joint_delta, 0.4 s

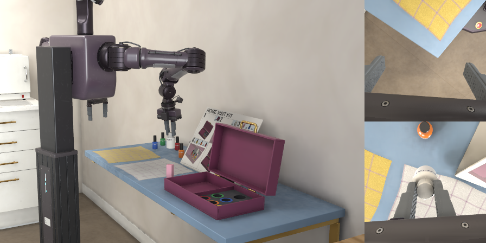R joints 88 46 -107 117 -69 -16 147, 418 -159 139, 14 3 -99, 20 -98 0, 23. L joints 115 76 -130 139 -75 -8 76, 296 270 181, 0 -1 -100, -96 -27 0, 110. Torso joints 814. Base. Camera -1158 -1817 607, 70 70 -18, 71 -71 0

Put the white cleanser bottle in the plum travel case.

R495709484624500460462478 L500500500500500500500500 B500500500
